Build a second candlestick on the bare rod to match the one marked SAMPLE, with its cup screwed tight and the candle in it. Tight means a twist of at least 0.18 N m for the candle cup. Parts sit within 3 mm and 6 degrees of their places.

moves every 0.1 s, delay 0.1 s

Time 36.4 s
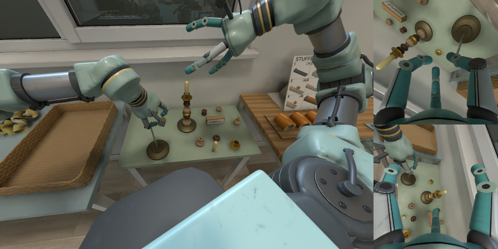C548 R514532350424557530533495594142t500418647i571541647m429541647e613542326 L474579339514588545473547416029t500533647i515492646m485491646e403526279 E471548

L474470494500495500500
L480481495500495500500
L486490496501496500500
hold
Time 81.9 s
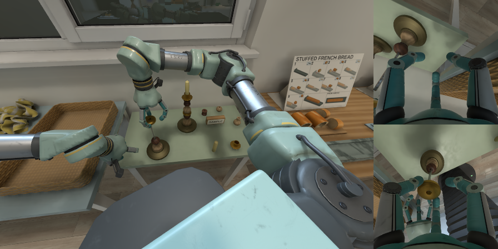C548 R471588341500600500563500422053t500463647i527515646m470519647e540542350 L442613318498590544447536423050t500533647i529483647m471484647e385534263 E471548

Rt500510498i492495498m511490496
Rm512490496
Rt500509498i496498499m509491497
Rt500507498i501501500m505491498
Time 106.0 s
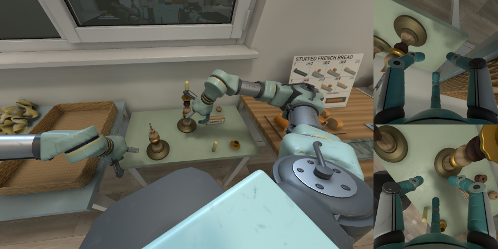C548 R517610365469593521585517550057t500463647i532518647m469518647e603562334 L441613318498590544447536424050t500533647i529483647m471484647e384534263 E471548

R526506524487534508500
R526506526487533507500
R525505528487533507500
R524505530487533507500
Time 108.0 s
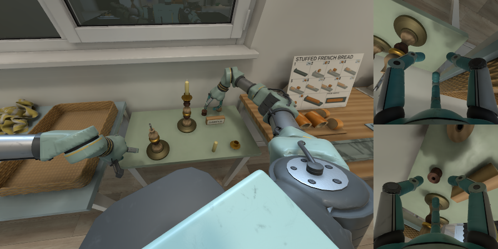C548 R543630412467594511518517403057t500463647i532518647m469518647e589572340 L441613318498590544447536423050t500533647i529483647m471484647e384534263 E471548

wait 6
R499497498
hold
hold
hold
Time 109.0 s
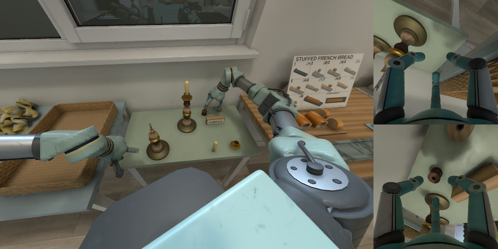C548 R543630412468594511518517403057t500463647i532518647m469518647e589572340 L441613318498590544447536423050t500533647i529483647m471484647e384534263 E471548

R499503499
R498510499
R496518499
R495523499
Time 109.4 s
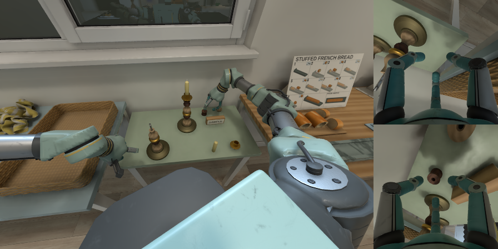C548 R542634412468594511518517403057t500463647i532518647m469518647e588574340 L441613318498590544447536423050t500533647i529483647m471484647e384534263 E471548

R496523500
R496520500
R497514500
R497509499
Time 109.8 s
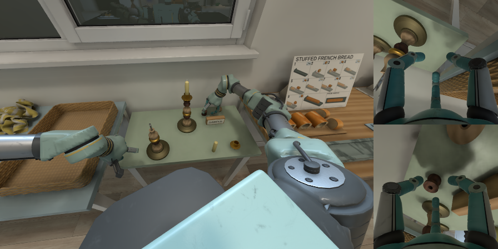C548 R541642412468594511518517403057t500463647i532518647m469518647e584578340 L441613318498590544447536423050t500533647i529483647m471484647e384534262 E471548

R498504498
hold
hold
hold
Rt500508500m504498501
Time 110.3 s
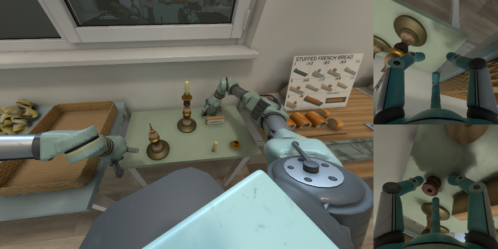C548 R541643412468594511518517403057t500463647i532518647m469518647e584578340 L441613318498590544447536423050t500533647i529483647m471484647e384534263 E471548

hold
Rt500507500m505497501
Rm506497500
Rm506496499
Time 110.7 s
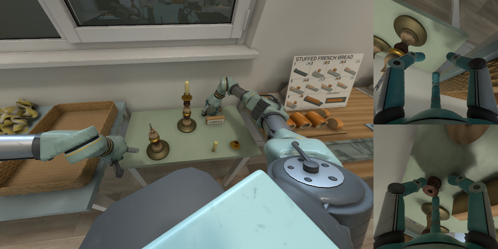C548 R541643412468594511518517403049t500471647i532518647m473516648e584578340 L441613318498590544447536423050t500533647i529483647m471484647e384534263 E471548

Rm507496499
Rt500502500m507495498
Rt500503499m507494497
Rt500505499m507493497
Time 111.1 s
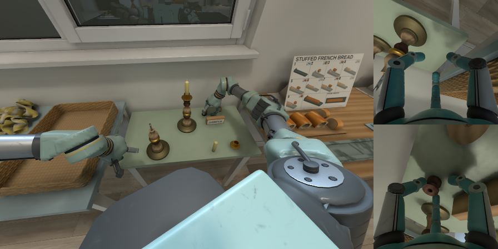C548 R541643412468594511518517403047t500470647i532518647m477514647e584578340 L441613318498590544447536423050t500533647i529483647m471484647e384534263 E471548

Rt500507498m506493497
Rt500508497m506492497
hold
hold
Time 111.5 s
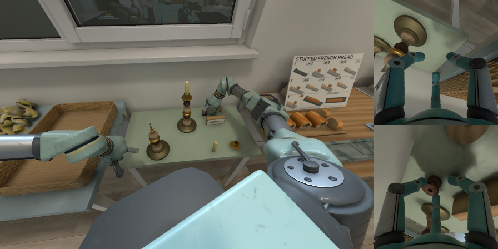C548 R541643412468594511518517403046t500471647i532518647m478514647e584578340 L441613318498590544447536423050t500533647i529483647m471484647e384534263 E471548

R499490498
R499480495
R496466488
R492457478500501501500
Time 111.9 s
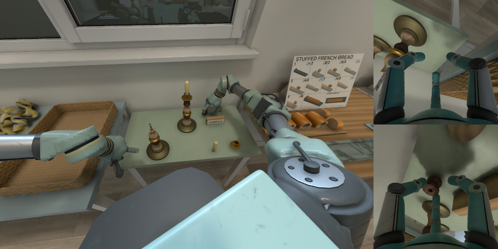C548 R540638411468594511518517403046t500471647i532518647m478514647e587576339 L441613318498590544447536423050t500533647i529483647m471484647e384534262 E471548

R487454465500502501500
R484457455
R481463448499502500500
R478467445499502500500
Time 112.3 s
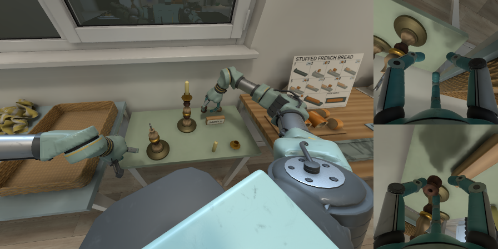C548 R535622397467594512516518403045t500471647i532518647m478514647e598570335 L441613318498590544447536424050t500533647i529483647m471484647e384534263 E471548

R475470444499502500500
R473471444499502500500
R470470446499502500500
R468470448499502501500e493500505
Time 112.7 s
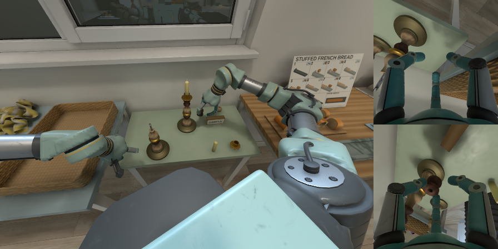C548 R526612377468594513513517402045t500471647i532518647m478514647e603567332 L441613318498590544447536423050t500533647i529483647m471484647e384534263 E471548

R465470450499502501500
R463471451500502500500
R461471453500502500500
R459471455500502500500
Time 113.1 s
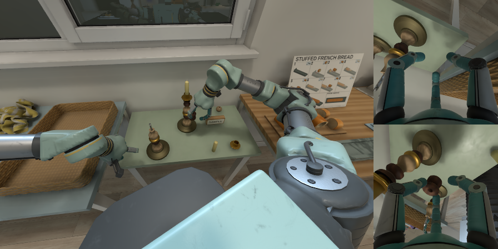C548 R512602359468594514510518402045t500471647i532518647m478514647e597567337 L441613318498590544447536423050t500533647i529483647m471484647e384534263 E471548

R457471457499502500500
R455470459499502500500
R453471461
R451472464500502500500
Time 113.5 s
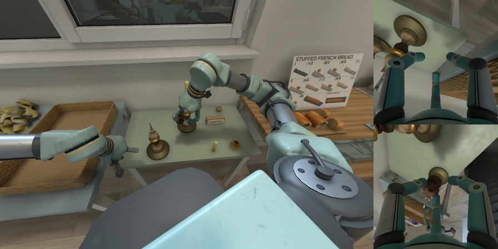C548 R496591345469594514507517402045t500471647i532518647m478514647e578563346 L441613318497590544447536423050t500533647i529483647m471484647e385534263 E471548

R449477472
R448482480500502500500
R453489491
R460494499
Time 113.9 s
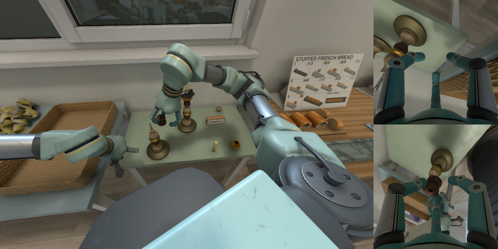C548 R478585337469594515505517402045t500471647i532518647m478514647e556558351 L442613318498590544447536423050t500533647i529483647m471484647e385534263 E471548

R472498504500500501500
R482500504
R492500503
hold
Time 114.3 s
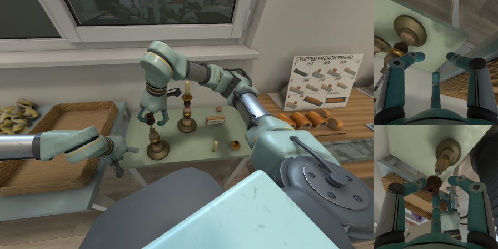C548 R470585339469594515505517402045t500471647i532518647m478514647e549557351 L442613318498590544447536424050t500533647i529483647m471484647e385534263 E471548

R500499500
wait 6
R501499499
hold
hold
hold
R499502499
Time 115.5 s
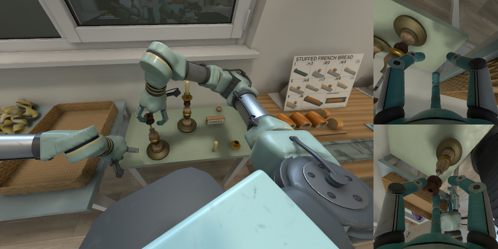C548 R470585339469594515505517402045t500471647i532518647m478514647e549558351 L442613318498590544447536423050t500533647i529483647m471484647e385534263 E471548

R498505499501501499500
R498507499
R499507499
R500507499
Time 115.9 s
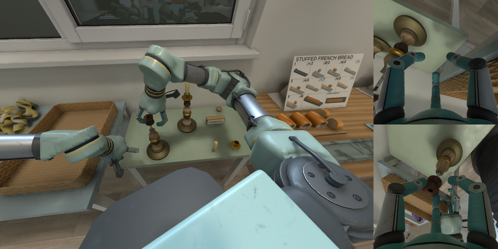C548 R469587339470594516504518402045t500471647i532518647m478514647e548559351 L442613318498590544447536423050t500533647i529483647m471484647e385534263 E471548

R500506499
R501503499
hold
hold
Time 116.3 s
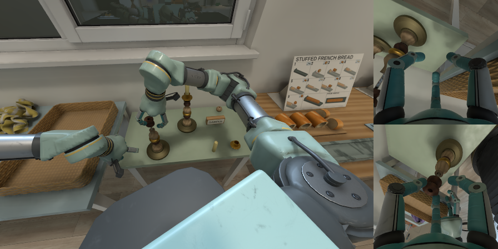C548 R469589339470594516504518402046t500471647i532518647m478514647e549560350 L442613318498590544447536424050t500533647i529483647m471484647e385534263 E471548

R500499499
hold
R500500499
R500505499500499500500
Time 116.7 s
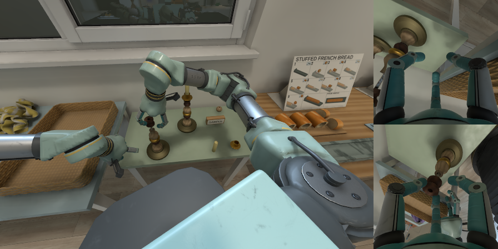C548 R469590339470594516504518402046t500471647i532518647m478514647e548560350 L442613318498590544447536424050t500533647i529483647m471484647e385534263 E471548

R500511499
R500517499500499501500
R500519499e505511498
R501517499e504508498
